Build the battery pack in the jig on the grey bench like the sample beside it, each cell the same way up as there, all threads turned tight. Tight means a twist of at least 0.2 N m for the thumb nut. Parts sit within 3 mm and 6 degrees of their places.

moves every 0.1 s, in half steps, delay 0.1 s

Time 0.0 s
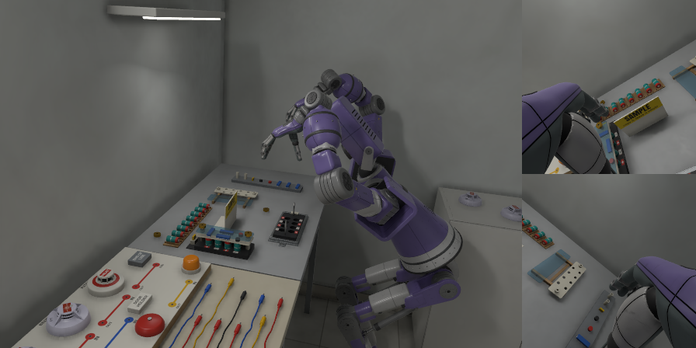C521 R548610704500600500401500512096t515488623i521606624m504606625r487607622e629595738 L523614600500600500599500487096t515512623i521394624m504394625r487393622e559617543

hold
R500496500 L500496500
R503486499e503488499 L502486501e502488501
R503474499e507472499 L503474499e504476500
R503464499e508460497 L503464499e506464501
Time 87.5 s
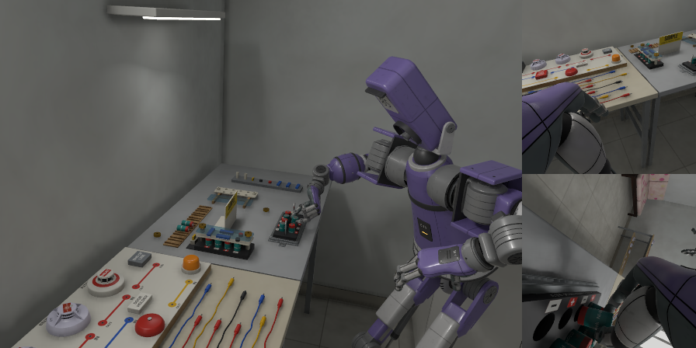C521 R540676609419543459551515415008t515531624i516564626m507546562r490544555e634627660 L598632447509591541597500478096t515512623i521394624m504394625r487393622e687605434

hold
R503502499
R500502500499500497500
R497504501496500494500
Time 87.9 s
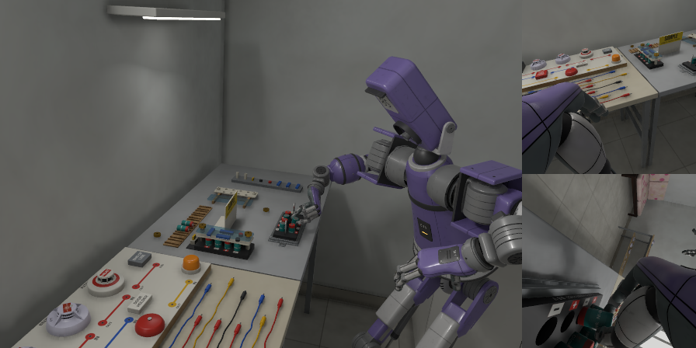C521 R541677608419543459551515415008t515531624i516564626m507546562r490544555e634628660 L598632447509591541597500478096t515512623i521394624m504394625r487393622e687605434

R495502502492500488500
R494502504491500485500t502509497
R494504504491500485500
R495506502492500488500
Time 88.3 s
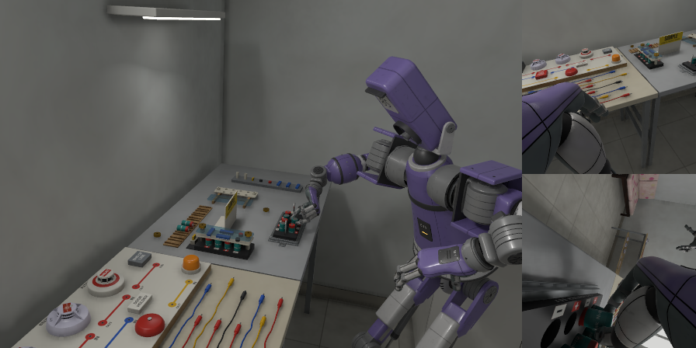C521 R540678609423547457552507415008t515531624i516564626m507546562r490544555e631628661 L598632447509591541597500478096t515512623i521394624m504394625r487393622e687605434

R497508503496500489500
R499508502498500495500
R500508500499500497500
R500506500
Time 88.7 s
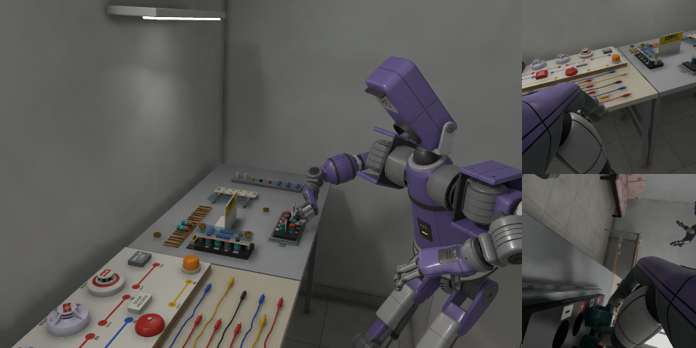C521 R539680609426551455552500415008t516531624i516564626m507546562r490544555e628628662 L598632447509591541597500478096t515512623i521394624m504394625r487393622e687605434

hold
Rt502511497i501489496r500500501
Rt502513497i501487496
Rt502515496i502485495
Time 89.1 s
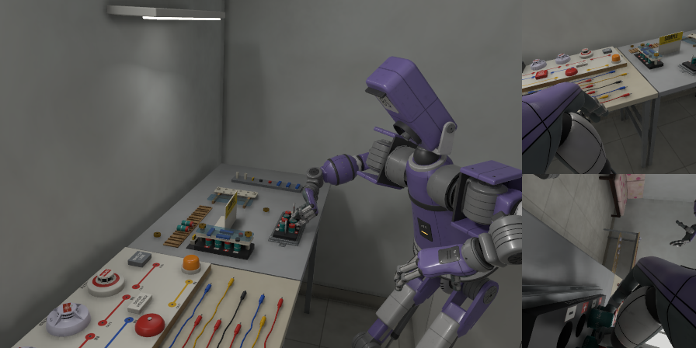C521 R539680609427551455552500415008t515531624i515563626m507546562r490544555e627628662 L598632447509591541597500478096t515512623i521394624m504394625r487393622e687605434

Rt501509498i501492498
Rt500501500i500499500r500500499
Rt500499500i500501500
Rt500498500i500502500
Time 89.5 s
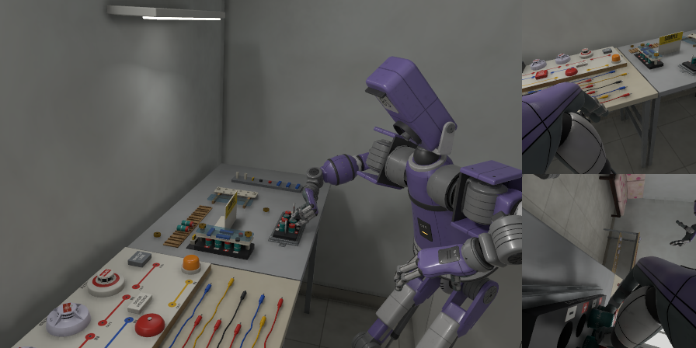C521 R539680609427551455552500415009t515531624i515564625m507546562r490544556e627628662 L598632447509591541597500478096t515512623i521394624m504394625r487393622e687605434

Rt500498500i500502500
Rt500498500i500502500
Rt501498500i500502500
Rm500499504r500498504
Rt500499500i500501500m500499506r500499505
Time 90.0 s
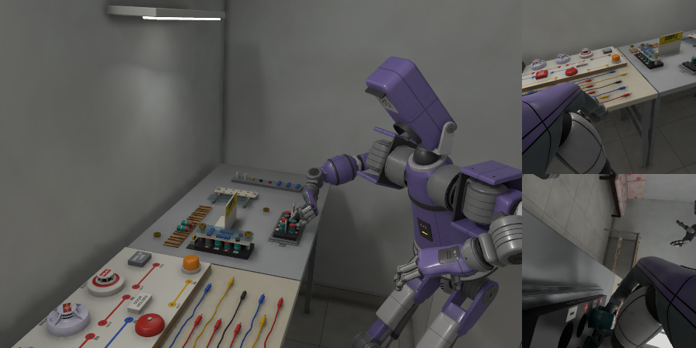C521 R539681609427551455552500415014t515527624i515567626m507546562r490544555e627628662 L598632447509591541597500478096t515512623i521394624m504394625r487393622e687605434

Rt500499500r500499506
R500494500m500497505r500499506
R500486500m500499504r500499505
R503478499m500499504r500498504
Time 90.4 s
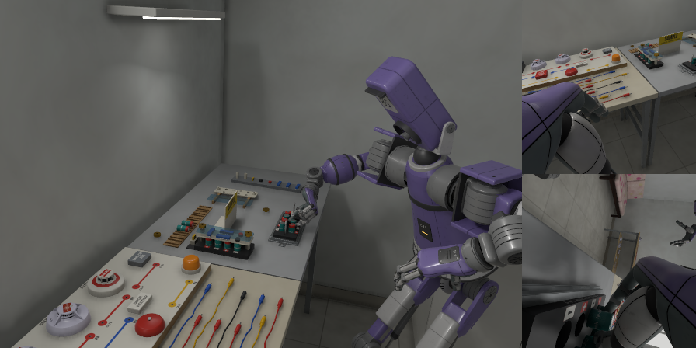C521 R539680609427551455552500415014t515526624i515568626m507543569r490541563e627628662 L598632447509591541597500478096t515512623i521394624m504394625r487393622e687605434

R503476499
R491470500502502496500m499500502
R475454502506508492500m499500502
R449442501512520479500m500501502
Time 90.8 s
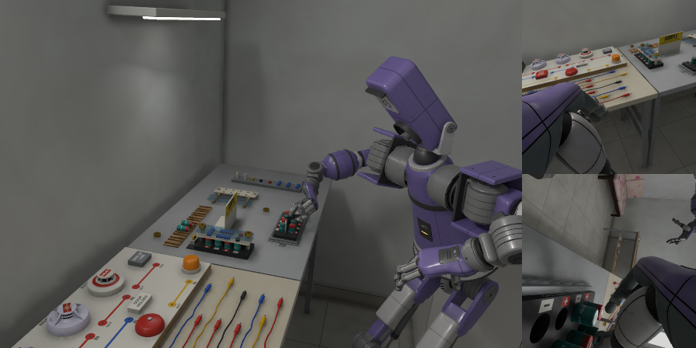C521 R538674609427553457551500414014t515526624i515568626m506543572r490540566e628625662 L598632447509591541597500478096t515512623i521394624m504394625r487393622e687605434

R416438502516538464500
R391440499517550453500m500501501
R385450497514558449500
R388460496507562450500
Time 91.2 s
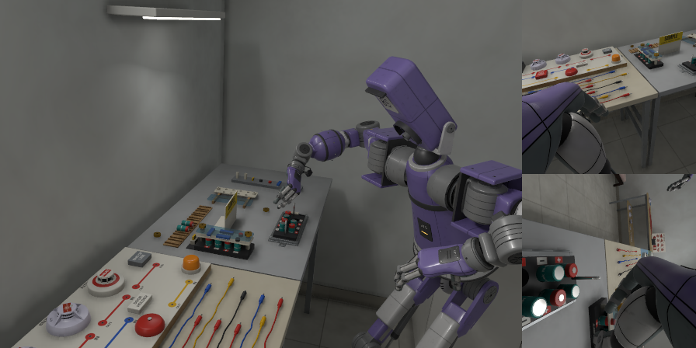C521 R520662610437576484525500403015t515526624i515568626m506543574r490540566e611608667 L598632447509591541597500478096t515512623i521394624m504394625r487393622e687605434

R390468496502566452500
R397474500496566454500
R403478502493568457500
R406482504487572461500
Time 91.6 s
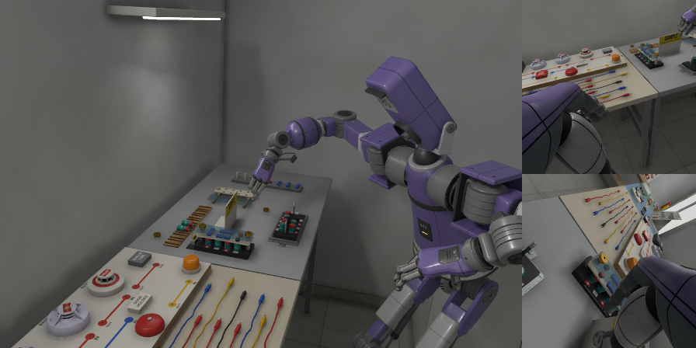C521 R499656610467594507478499402015t515526624i515568626m506543574r490540566e585599664 L598632447509591541597500477096t515512623i521394624m504394625r487393622e687605434

R414488505484572467500
R418490507481574469500
R424492508478574475500
R427496507477578479500
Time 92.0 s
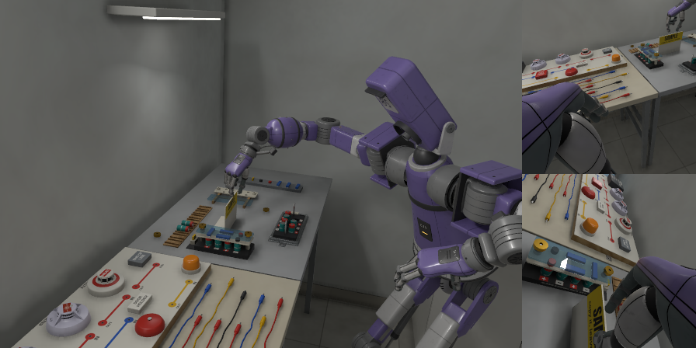C521 R482654610495600504432500426015t515526624i515568626m506543574r490540566e568605658 L598632447509591541597500478096t515512623i521394624m504394625r487393622e687605434

R433498507478578486500
R438498507476578489500
R444500508476578494500
R447504507477580496500
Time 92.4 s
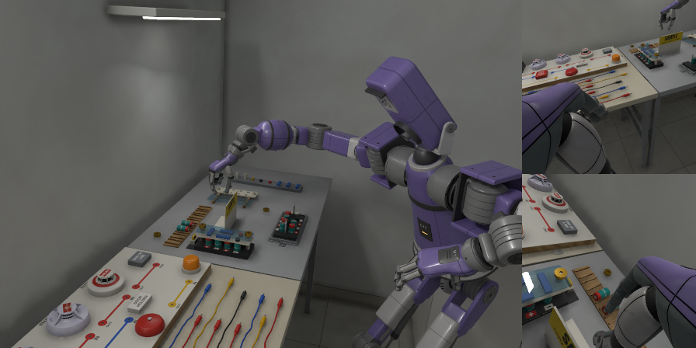C521 R469653610505599485404500474015t515526624i515568626m506543574r490540566e560609652 L598632447509591541597500478096t515512623i521394624m504394625r487393622e687605434

R452506505479580502500
R456508504482582505500
R462510502483580508500e479504484
R464512501485580509500e472510474
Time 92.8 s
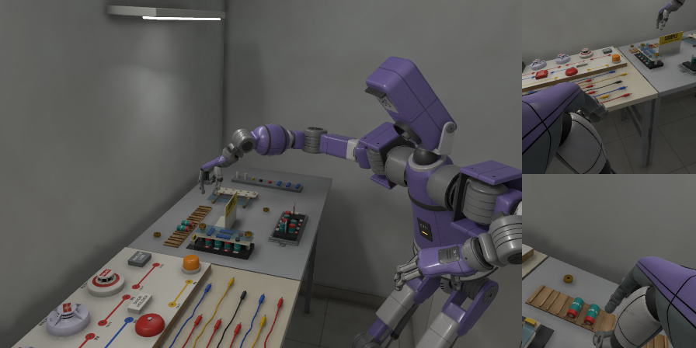C521 R458655610491595471405500531015t515526624i515568626m506543574r490540566e556612649 L598632447509591541597500478096t515512623i521394624m504394625r487393622e687605434

R467512500487580509500e468518468
R470520498489582510500
R472522494493580510500
R473526492495584511500
